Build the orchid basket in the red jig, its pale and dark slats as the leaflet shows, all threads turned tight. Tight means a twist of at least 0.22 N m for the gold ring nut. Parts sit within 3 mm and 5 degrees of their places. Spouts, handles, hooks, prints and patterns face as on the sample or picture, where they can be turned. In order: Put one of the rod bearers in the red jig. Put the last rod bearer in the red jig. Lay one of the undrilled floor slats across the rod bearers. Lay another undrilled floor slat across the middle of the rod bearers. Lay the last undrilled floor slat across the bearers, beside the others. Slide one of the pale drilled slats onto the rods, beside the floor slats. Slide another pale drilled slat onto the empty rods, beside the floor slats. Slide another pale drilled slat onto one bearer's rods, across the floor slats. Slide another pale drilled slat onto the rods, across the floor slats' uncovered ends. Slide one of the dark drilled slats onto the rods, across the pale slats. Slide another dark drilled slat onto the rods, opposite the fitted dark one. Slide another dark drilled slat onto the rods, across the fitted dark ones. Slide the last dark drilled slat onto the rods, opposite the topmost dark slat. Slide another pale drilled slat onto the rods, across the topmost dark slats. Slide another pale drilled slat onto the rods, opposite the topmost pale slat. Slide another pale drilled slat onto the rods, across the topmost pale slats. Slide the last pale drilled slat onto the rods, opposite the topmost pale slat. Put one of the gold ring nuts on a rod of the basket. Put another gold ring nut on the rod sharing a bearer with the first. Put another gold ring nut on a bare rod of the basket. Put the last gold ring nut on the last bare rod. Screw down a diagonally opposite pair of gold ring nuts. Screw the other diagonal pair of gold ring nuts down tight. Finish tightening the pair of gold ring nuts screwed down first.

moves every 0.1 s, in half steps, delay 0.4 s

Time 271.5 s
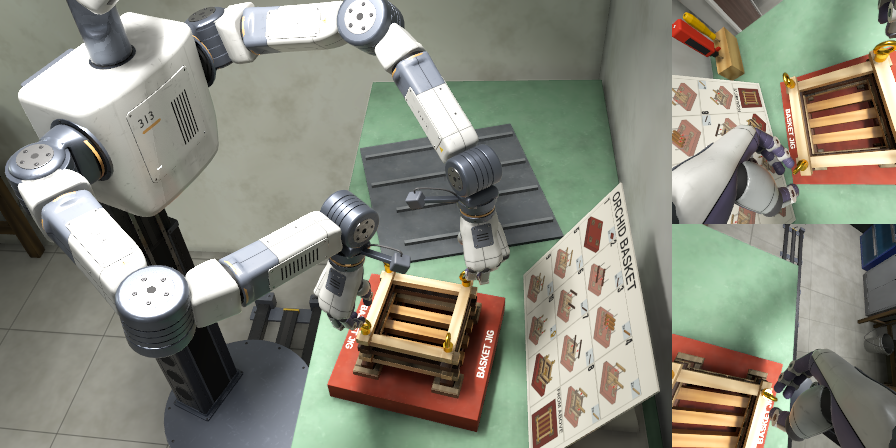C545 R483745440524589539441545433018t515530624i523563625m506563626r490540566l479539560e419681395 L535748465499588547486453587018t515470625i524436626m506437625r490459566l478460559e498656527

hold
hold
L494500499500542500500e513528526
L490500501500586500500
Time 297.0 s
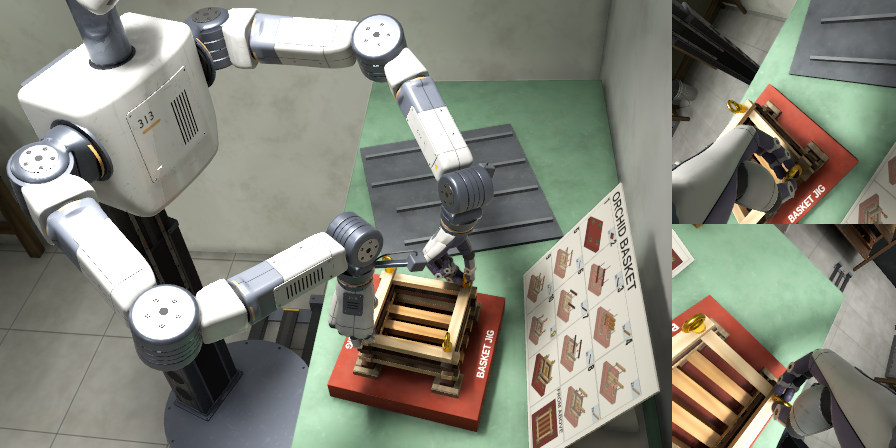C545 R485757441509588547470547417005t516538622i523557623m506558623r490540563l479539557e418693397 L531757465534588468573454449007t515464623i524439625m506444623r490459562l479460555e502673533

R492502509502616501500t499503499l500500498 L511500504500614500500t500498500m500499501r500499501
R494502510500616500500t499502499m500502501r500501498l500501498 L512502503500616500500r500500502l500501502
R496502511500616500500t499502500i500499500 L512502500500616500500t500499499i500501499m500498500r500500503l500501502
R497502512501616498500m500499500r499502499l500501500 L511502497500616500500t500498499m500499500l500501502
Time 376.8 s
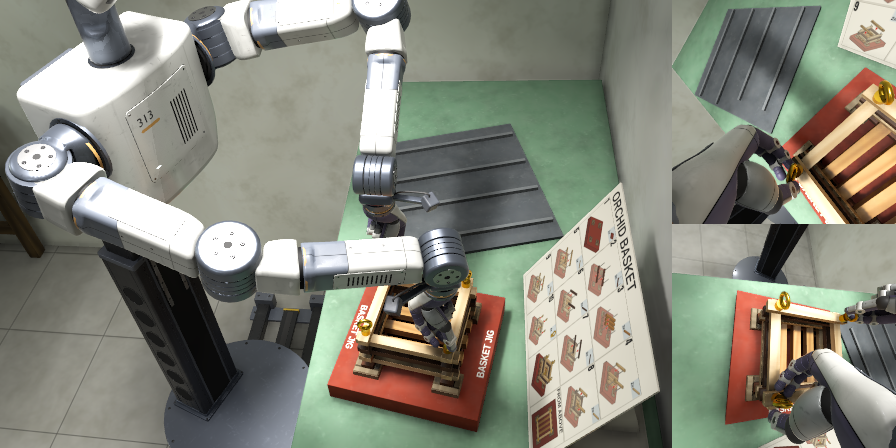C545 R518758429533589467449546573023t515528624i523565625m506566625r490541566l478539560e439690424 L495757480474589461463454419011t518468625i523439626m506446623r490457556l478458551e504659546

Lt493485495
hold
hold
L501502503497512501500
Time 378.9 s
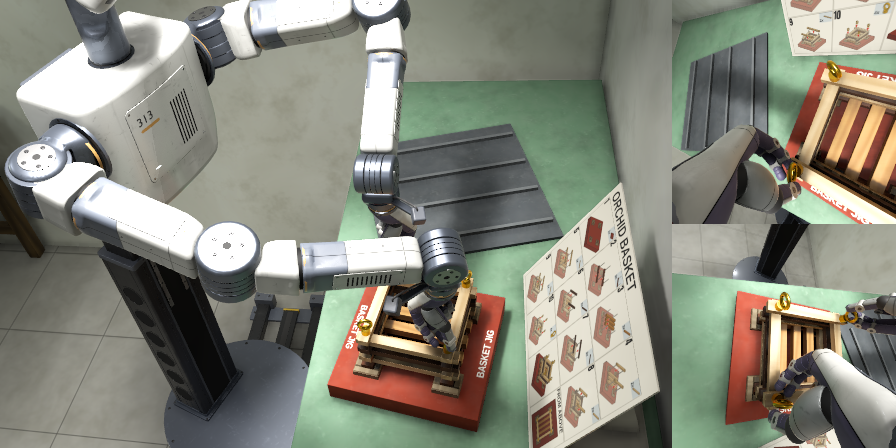C545 R518757429533589467449546573023t515528624i523565625m506566625r490541566l478539560e439690423 L495757480460588475434454441012t518469625i523438626m506446623r490457556l478458551e504660547

R501502494498426499500t500502500i501500500m500499500r500500501l501500500 L506506497497530501500
R503502495498442499500t501511497i500495499m500495498r500500499l500500499 L507502492497536501500t507492498i499507498m500501500
R501502498500476500500t502518494i499492498m500492497r500500497l500500497 L505500491498538499500t507495498
Rt502519493i498491497m500491496l501500497 L502498489498540499500t506494499i500505499m499503499
Rt499494502i500503501m501503502r500500502l500500501 L502498489498532499500m499504499
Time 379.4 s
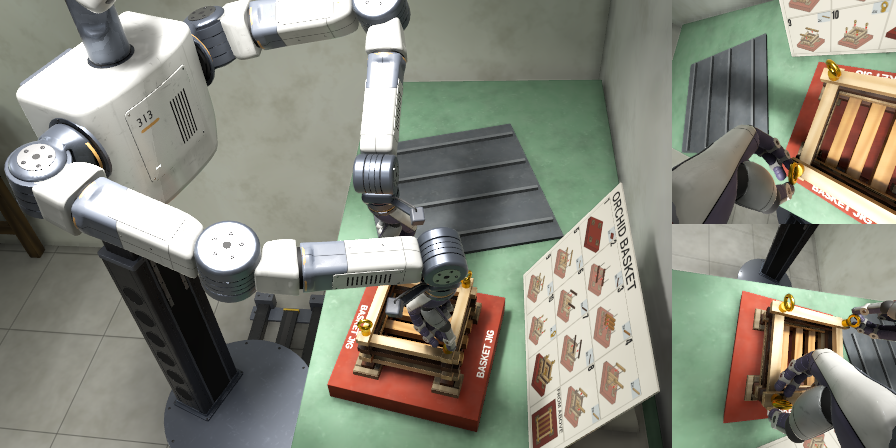C545 R518757429537588471441546566020t515530624i523565625m506565625r490541565l479539559e439689423 L495758481459588477431454444002t509459622i523440625m506446623r490457556l478458551e504660547

Rt499492502i501507502m501505502r500500502l500500502 L499498490t502496499
Rt499491502i501507503m500506503 Lt502496498i500506498
Ri501502501m500502501r500500501l500500501 Li500505498
Rt500499500 Lt500509503i501500501m501499501r500503510l501502509
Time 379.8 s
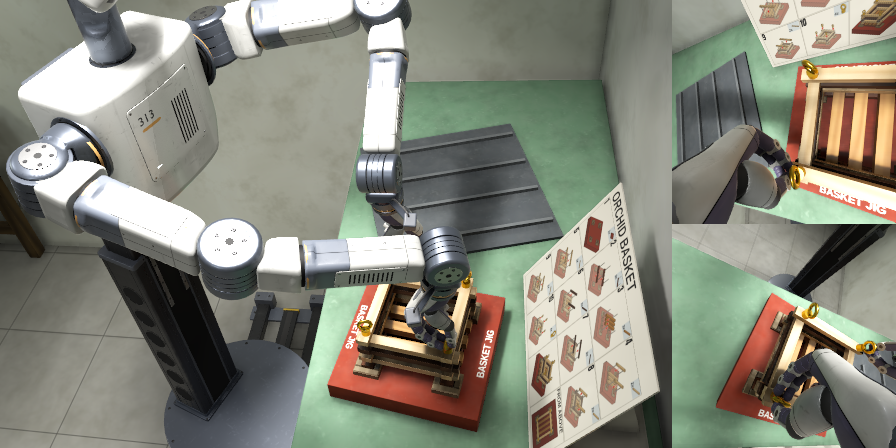C545 R519758429543588481426547549006t516537623i523557623m506559623r490540563l479539557e440689424 L497758481454588487420453462000t514454621i523444624m506444624r490457556l478458551e504660548

Rt500502500 L499500497500500500500i501500501
hold
Lt500504501i500501500r500500502l500500502
L500500493t500502501i500501500r500500501
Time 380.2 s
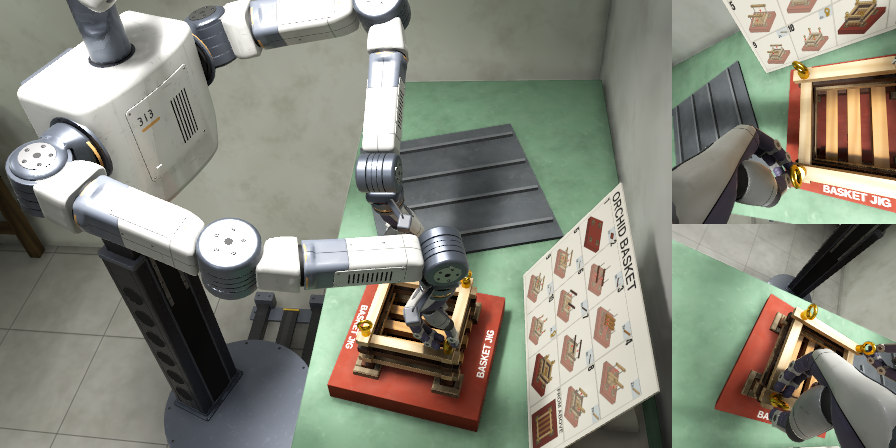C545 R518757429543588481426547549021t515528625i524564626m506564626r491540565l479539559e439689424 L497758481454588490417454468000t516453621i523444625m506446624r490457556l478458551e504660548

L499500495t500502501
R500500500500504500500t500506500i500495500m500494500 L498500492499504502500t500504501i500499500m500498501
R500500500500512500500 L496498486499510502500m500498500
R501502498500520500500t500502500i500499500m500499500 L497496482497516501500t501504500i500498500m500498500
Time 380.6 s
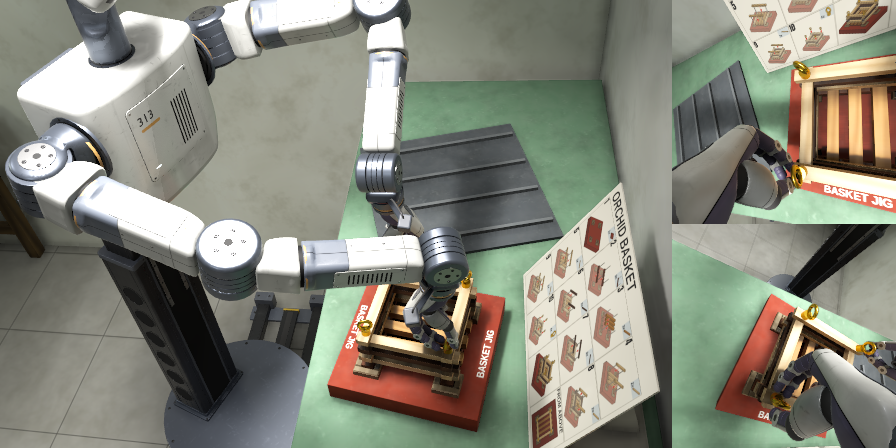C545 R518758429543588481427547549019t515530625i524564625m506564626r491540566l479539559e439689424 L497758482454588491417454468002t515461624i524443626m506445625r490460566l479461559e504660548

R501502498500526500500t501508497i499497498m500498498r500500499l500500499 L495496481497520501500i501499500
R502502501502530501500t500503499i500498500m500499500r499500500l501500500 L497498482497526501500
R501500503502534501500i500499500m500499500 L497500485498528499500
R501500503500536500500t501510497i499498499m499496498r500500499l500500499 L498498487498530499500
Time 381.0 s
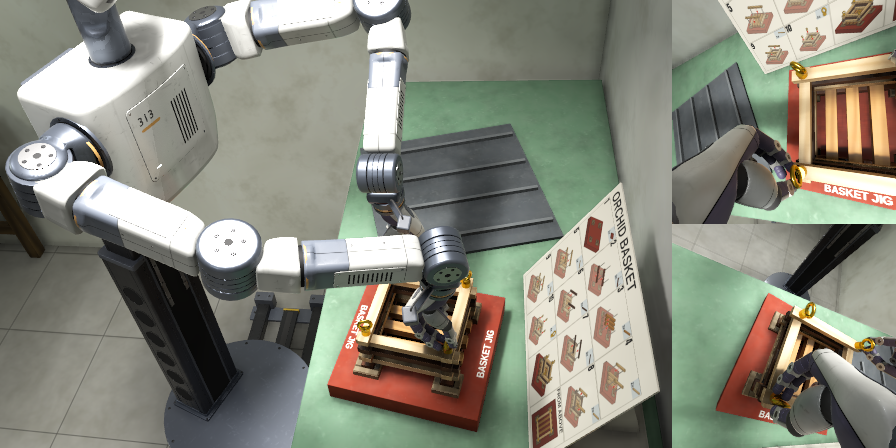C545 R518757429542588478429547553011t515533625i524559626m507559626r491540566l479539559e439689424 L497758481453588493416453471006t514464625i523442626m506443625r490460566l479461559e504660548

R499500502498536499500t502518494i498494497m499492496r500500497l500500497 L497498489500530500500t504501500i499505498
R501502503500536500500t503516495i499496498m499493497 L499498490499530502500i499506498
R501500503501536498500t505518494i500496499m499491497r500500497l501501497 L499498490499528502500t505500500i499507497
R501500505501538498500t506522492i500497499m499489496r500500497 L498496492498528499500t504500500i499506498
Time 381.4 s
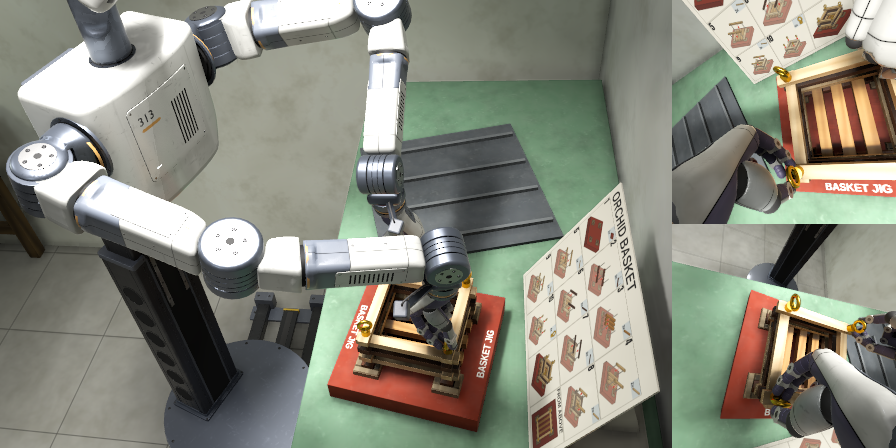C545 R518758429536588471441546566011t514533625i524558625m507560625r490540566l479539559e440689425 L497758480453588500413453485010t512465624i525438627m507442625r490460566l479461559e504660547

R501500503501532498500t507523491i499496499m499488495l501501498 L496496491498526499500t503494499i498506498m500503499r500500499l500500499
R501502503500524500500t508522492i499498499m499488495r500500497l500500498 L495496493498520499500t503489497i498508498m499505498r500500497l500500497
R500500500500500500500t509521493i500500501m499489496l500500498 L500500500500500500500t503486496i498510497m499506497
Li498511497r500500497
